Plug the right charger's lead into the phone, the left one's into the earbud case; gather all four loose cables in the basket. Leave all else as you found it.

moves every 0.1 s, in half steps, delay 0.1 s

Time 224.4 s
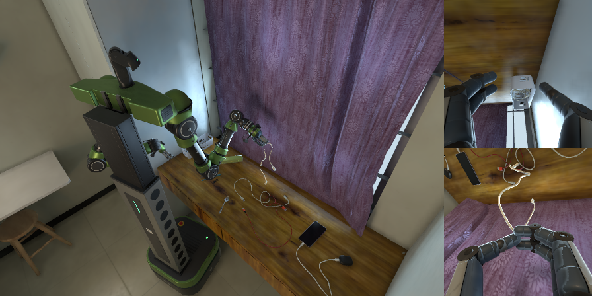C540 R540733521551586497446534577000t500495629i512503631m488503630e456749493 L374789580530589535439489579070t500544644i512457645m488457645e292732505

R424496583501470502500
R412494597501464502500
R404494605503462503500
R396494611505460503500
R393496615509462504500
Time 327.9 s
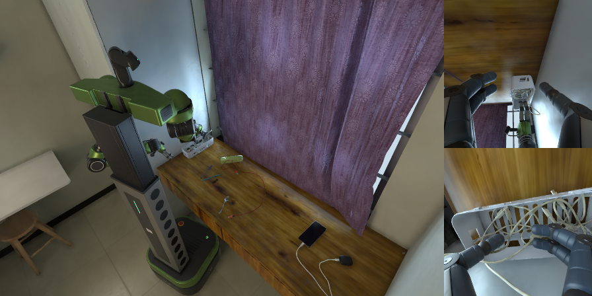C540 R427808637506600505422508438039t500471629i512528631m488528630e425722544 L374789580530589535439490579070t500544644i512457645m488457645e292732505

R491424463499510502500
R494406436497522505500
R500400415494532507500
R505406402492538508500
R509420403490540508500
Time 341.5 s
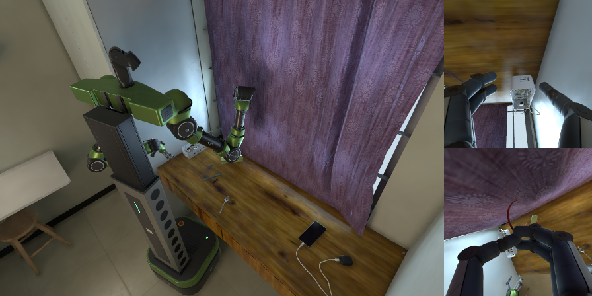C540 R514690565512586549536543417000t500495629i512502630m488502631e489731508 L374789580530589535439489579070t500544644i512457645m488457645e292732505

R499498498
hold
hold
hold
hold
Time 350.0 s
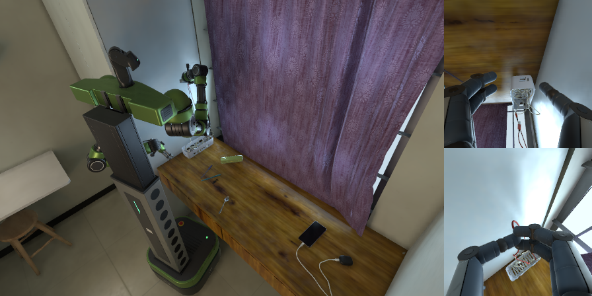C540 R424680639480561577598505521000t500495629i512502630m488501630e447716550 L374789580530589535439490579070t500544644i512457645m488457645e292732505

hold
hold
hold
R502498494
hold
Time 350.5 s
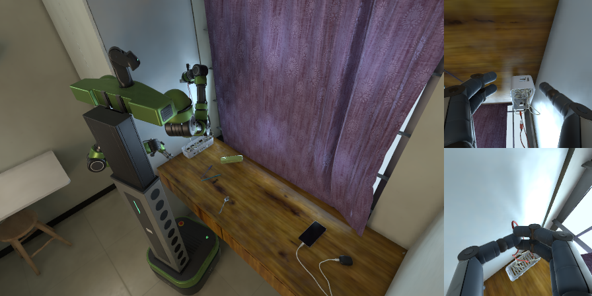C540 R424680639480561577598505522000t500495629i512502630m488501630e447716550 L374789580530589535439490579070t500544644i512457645m488457645e292732505

hold
hold
hold
R501498496
hold
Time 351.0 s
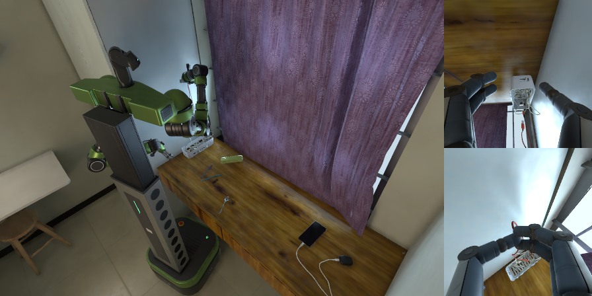C540 R425680639480561577598505522000t500495629i512502630m488501630e447716550 L374789580530589535439490579070t500544644i512457645m488457645e292732505

hold
hold
hold
hold
hold
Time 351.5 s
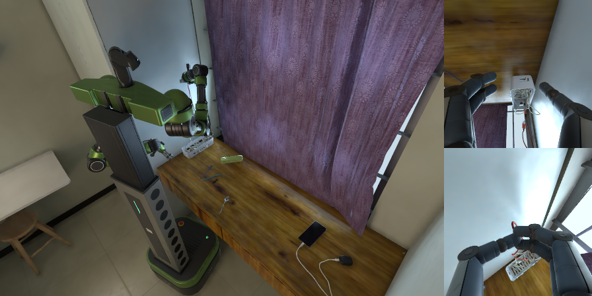C540 R425680639480561577598505522000t500495629i512502630m488501630e447716550 L374789580530589535439490579070t500544644i512457645m488457645e292732505

hold
hold
hold
hold
hold
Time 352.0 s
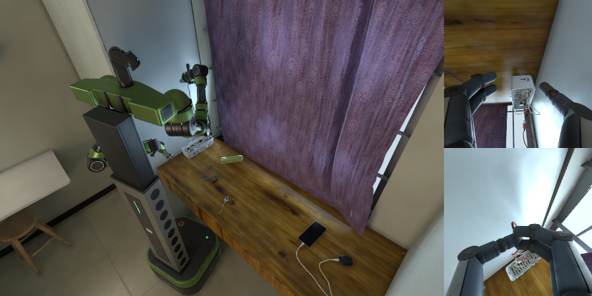C540 R425680639480561577598505522000t500495629i512502630m488501630e447716550 L374789580530589535439490579070t500544644i512457645m488457645e292732505

hold
hold
hold
hold
hold
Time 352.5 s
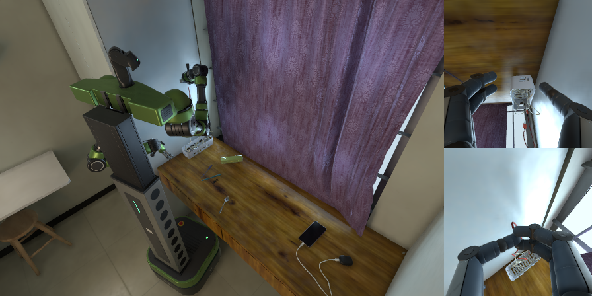C540 R425680639480561577598505522000t500495629i512502630m488501630e447716550 L374789580530589535439490579070t500544644i512457645m488457645e292732505

hold
hold
hold
R502496494
R500492494
R498486491
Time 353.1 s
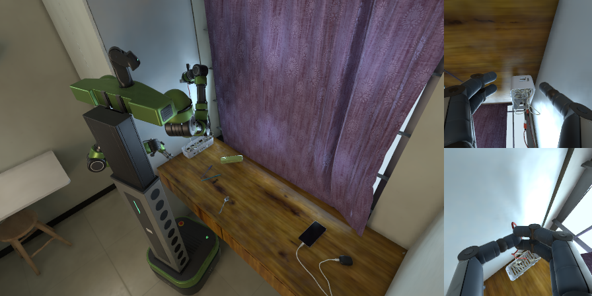C540 R425680639480561577598505522000t500495629i512502630m488501630e447716550 L374789580530589535439490579070t500544644i512457645m488457645e292732505

R495482486
R492480481
R492480477
R489480472
R485480469
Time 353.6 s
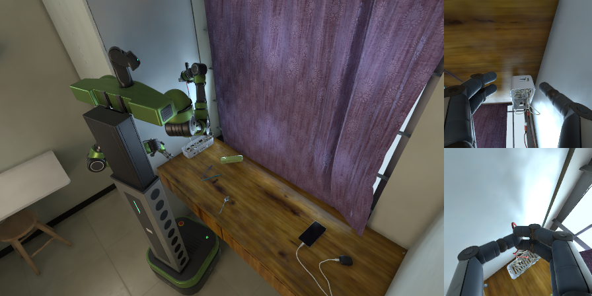C540 R423676636480561577598505521000t500495629i512502630m488501630e447715551 L374789580530589535439490579070t500544644i512457645m488457645e292732505

R484480467
R484482467
R484484467
R485488469
R487492472
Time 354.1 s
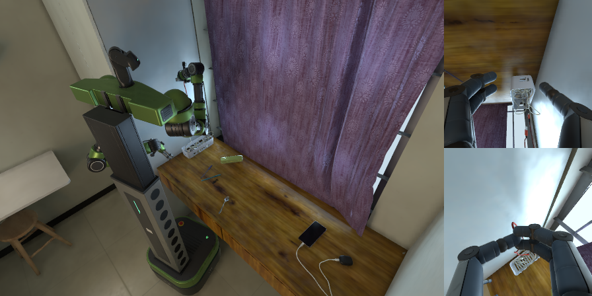C540 R420673630480561577598505521000t500495629i512502630m488501630e445716551 L374789580530589535439490579070t500544644i512457645m488457645e292732505

R490496475
R493498480
R495498486
R496500491
hold
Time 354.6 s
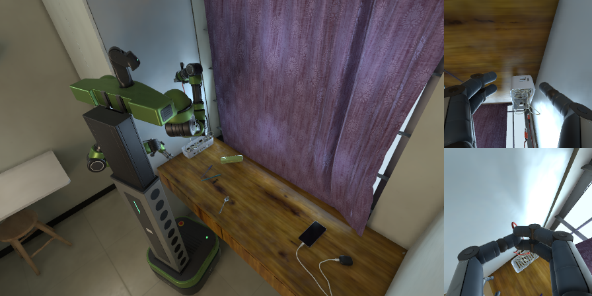C540 R418673627480561577598505521000t500495629i512502630m488501630e444717550 L374789580530589535439490579070t500544644i512457645m488457645e292732505

hold
hold
hold
hold
hold
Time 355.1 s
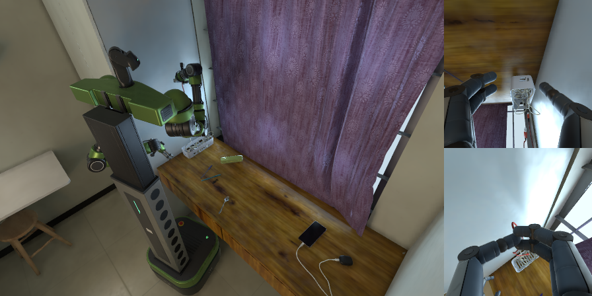C540 R418673627480561577598505522000t500495629i512502630m488501630e443717550 L374789580530589535439490579070t500544644i512457645m488457645e292732505

hold
hold
hold
hold
hold
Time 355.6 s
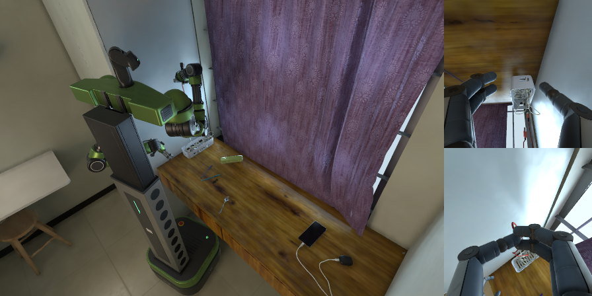C540 R418673627480561577598505522000t500495629i512502630m488501630e443717550 L374789580530589535439490579070t500544644i512457645m488457645e292732505

hold
hold
hold
hold
hold
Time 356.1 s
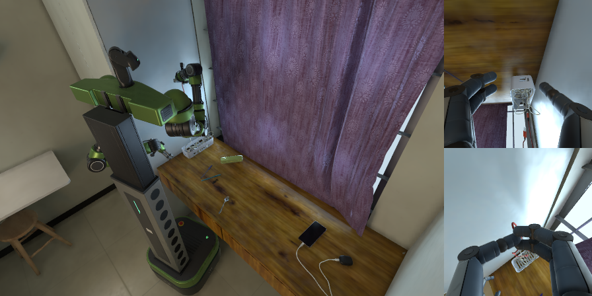C540 R418673627480561577598505522000t500495629i512502630m488501630e443717550 L374789580530589535439490579070t500544644i512457645m488457645e292732505

hold
hold
hold
hold
hold
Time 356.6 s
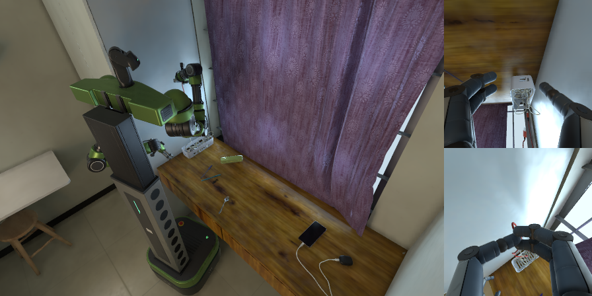C540 R418673627480561577598505522000t500495629i512502630m488501630e443717550 L374789580530589535439490579070t500544644i512457645m488457645e292732505

R503508495
R503520495
R506544493499500502500
R508566492497500503500
R514586493495498503500
R517596498493498502500
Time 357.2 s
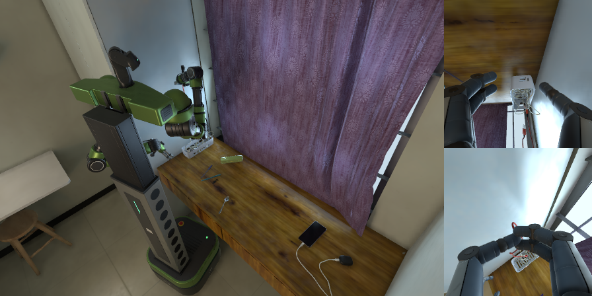C540 R418679626480561576597506522000t500495629i512502630m488501630e444721546 L374789580530589535439490579070t500544644i512457645m488457645e292732505

R521600506490500497500
R525600515487500493500
R528598526488502484500
R529596532492504475500
R525592531499502465500
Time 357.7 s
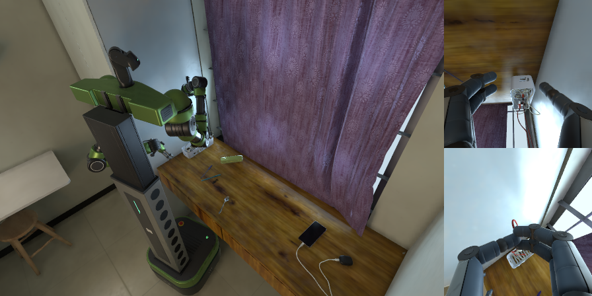C540 R423699628481567572598505522000t500496629i512502630m488500630e445729538 L374789580530589535439490579070t500544644i512457645m488457645e292732505

R516592525507496456500
R502592509514486446500
R487594493518476439500
R471592476522464431500
R460590465525456428500
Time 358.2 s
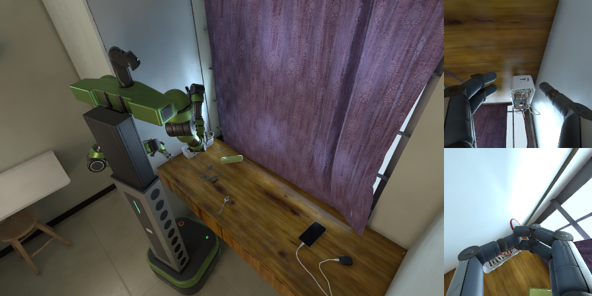C540 R426719633499566575593473526000t500496629i512502630m488500630e440734532 L374789580530589535439490579070t500544644i512457645m488457645e292732505

R452586456528448427500
R449584451530442425500
R445580448527438429500
R446576446523436429500
R448574447515434434500
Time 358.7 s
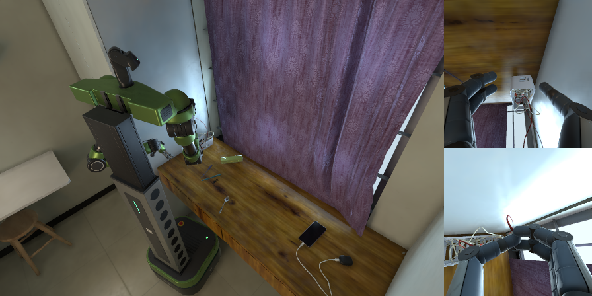C540 R416737626500550587552426543000t500496629i512502630m488500630e434744514 L374789580530589535439490579070t500544644i512457645m488457645e292732505

R452572448511432437500
R460572454504432439500
R469572461498432437500
R481570468492432436500
R492570475487430432500
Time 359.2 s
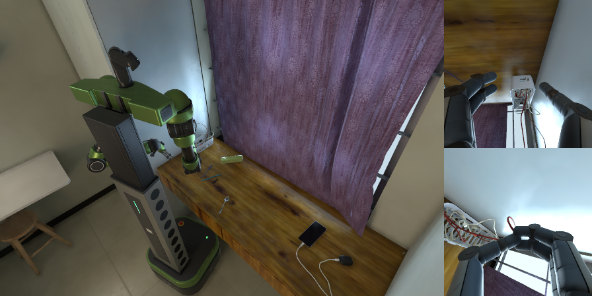C540 R406752616480548585491413548000t500496629i512502630m488500630e433748502 L374789580530589535439490579070t500544644i512457645m488457645e292732505

R504568486483430429500
R512566495482430427500
R518566503481428425500
R522566510479426424500
R525566517475424421500
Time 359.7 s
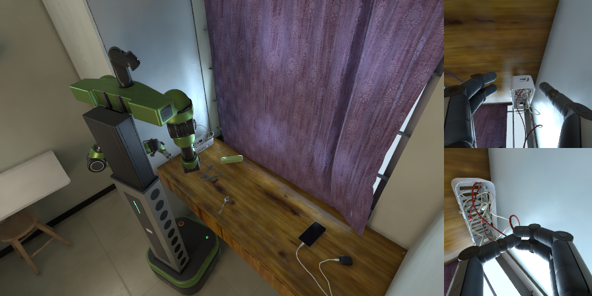C540 R406767614471570565430438535000t500496629i512502630m488500630e431747505 L374789580530589535439489579070t500544644i512457645m488457645e292732505

R523564523475424423500
R520560526474426427500
R516554525474432435500
R513542520478446451500
R509528513484462467500
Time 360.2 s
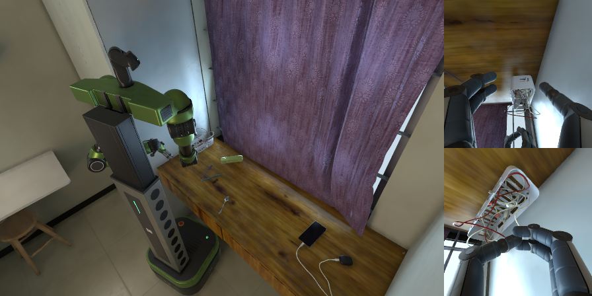C540 R411781618486592538401487495000t500497628i512501630m488500630e426743515 L374789580530589535439489579070t500544644i512457645m488457645e292732505

R505514505t500498502i500503501m500504501
hold
hold
Rt500501499i500499499m500499499
R501500498500500500500i500499499
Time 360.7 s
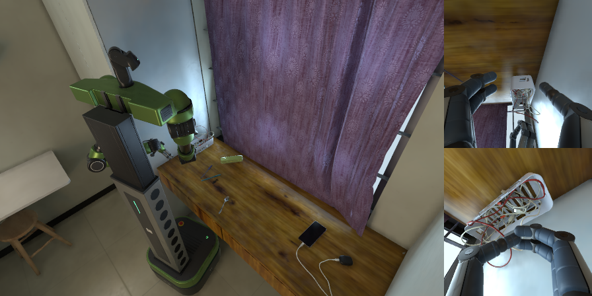C540 R412785620494595529402501479000t500495629i512504631m488504631e425741518 L374789580530589535439490579070t500544644i512457645m488457645e292732505

Rt500500499m500500499
Rt500500501
Rt500501500
Rt500501500m500499500
Rm500499500
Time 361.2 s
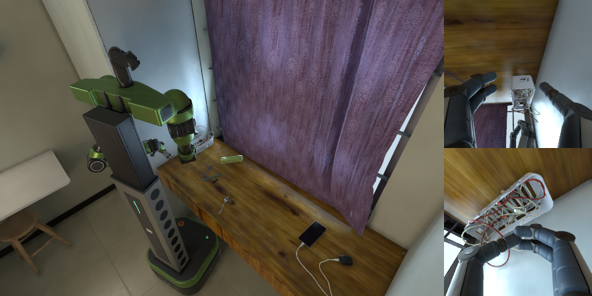C540 R412785620494596529402501479000t500496629i512503630m488504630e425741518 L374789580530589535439490579070t500544644i512457645m488457645e292732505

hold
Rt500499500
Ri500501500
hold
Rt500501500i500499500
hold
hold
hold
Ri500500499
hold
hold
Ri500499500
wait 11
R505498503501492498500t500499500i500500499
R510500511499484496500t500494500i500505500m500505500
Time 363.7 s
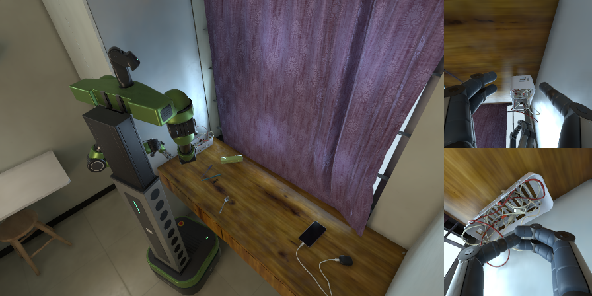C540 R412785620494596529402501479000t500496629i512504631m488504631e425741518 L374789580530589535439490579070t500544644i512457645m488457645e292732505

R519502524498470491500t500485501i500514500m500514500
R528504536497458489500t500482500i500518500m500518500
R535508547496446484500t500483500i500517500m500517500
R538512551496440484500t500490500m500511500
R533520548495446486500
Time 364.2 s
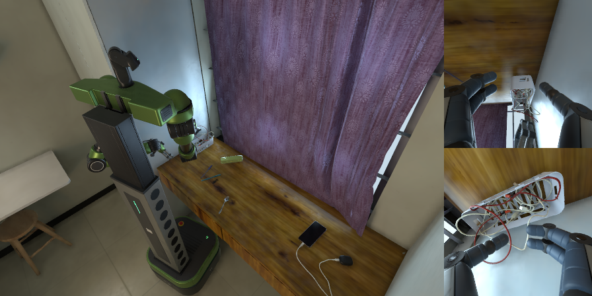C540 R417786626494597525412507454029t500476629i512522631m488522631e426740521 L374789580530589535439490579070t500544644i512457645m488457645e292732505

R525528540496458491500
R515538529500472494500
R506546518
R501544511
R500538508
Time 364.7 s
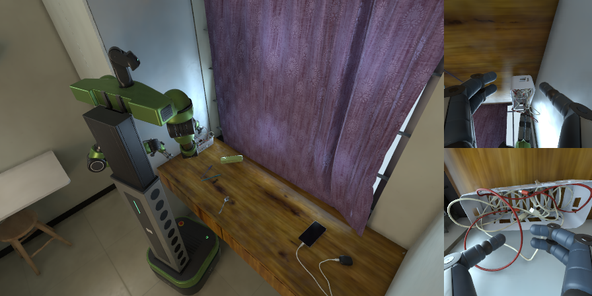C540 R420794634494598521426510433035t500473630i512526631m488526631e428738525 L374789580530589535439490579070t500544644i512457645m488457645e292732505

R499528504
R499520502
hold
R501504498
hold
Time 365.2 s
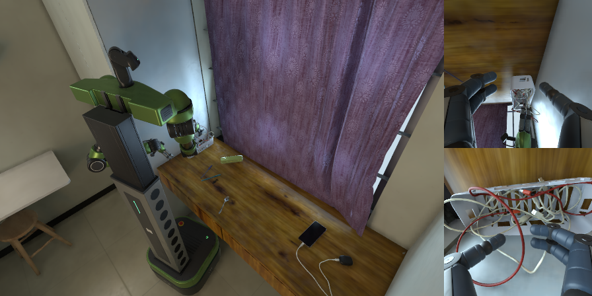C540 R420799635494597522426510433035t500473630i512526631m488526631e428737527 L374789580530589535439490579070t500544644i512457645m488457645e292732505

hold
hold
Rt500504500i500496500m500496500
Rt500505500i500495500m500495500
Rt500505500i500495500m500495500
Rt500505500i500495500m500495500
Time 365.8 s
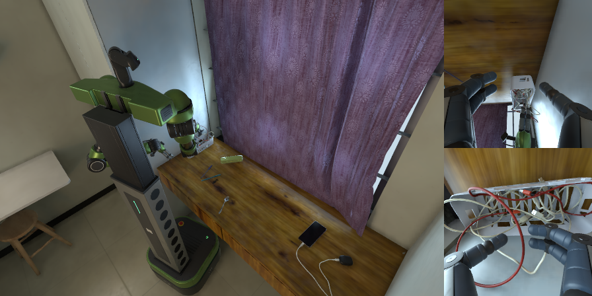C540 R420799635494597522426510433028t500477630i512522631m488522631e428737527 L374789580530589535439490579070t500544644i512457645m488457645e292732505

Rt500505500i500495500m500495500
Rt500505500i500495500m500495500
Rt500505500i500495500m500495500
Rt500505500i500495500m500495500
Rt500505500i500495500m500495500
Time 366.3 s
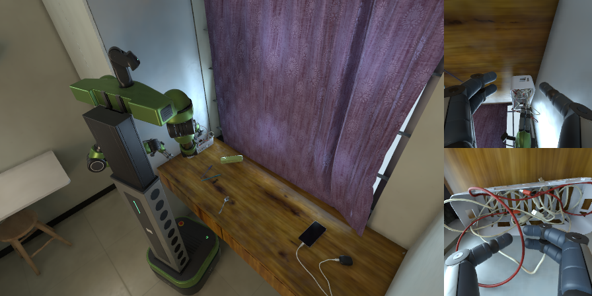C540 R420799635494597522426510433014t500484630i512515631m488515631e428737527 L374789580530589535439490579070t500544644i512457645m488457645e292732505

Rt500505500i500495500m500495500
Rt500505500i500495500m500495500
Rt500505500i500495500m500495500
Rt500505500i500495500m500495500
Rt500501499i500499499m500499499
